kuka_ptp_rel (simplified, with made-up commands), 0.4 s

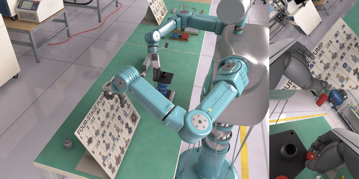R joints 92 27 -95 94 114 -59 -52, 422 -19 986, 1 -2 -100, -35 94 -2, 17, tips 15 32 124, 24 64 125, 6 63 125. L joints 64 70 -37 96 89 -76 2, 506 386 1108, -5 -13 -99, -94 34 0, 44, tips 15 -6 124, 15 -87 125, 6 -44 74. Torso joints 338. Base. Camera 191 1106 1783, 24 -75 -62, -95 -30 0

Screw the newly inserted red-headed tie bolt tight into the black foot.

R: PTP_REL {A1 8.43, A2 4.51, A3 -10.92, A4 16.18, A5 -29.95, A6 16.30, A7 57.86}
R: GRIP(1.8)
L: PTP_REL {A1 0.13, A2 -0.09, A3 -0.01, A4 0.03, A5 -0.08, A6 -0.12, A7 0.11}
L: GRIP(44.0)
